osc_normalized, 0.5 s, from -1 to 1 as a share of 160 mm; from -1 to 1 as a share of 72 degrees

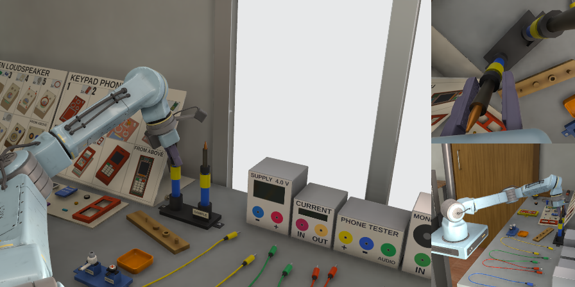R 653 222 147, 29 -19 -94, -54 -84 0, 31. Camera -170 -381 568, 80 48 -35, 52 -85 2

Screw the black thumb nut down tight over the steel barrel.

[0.066, -0.017, -0.006, -0.001, 0.005, 0.673, 0.15]
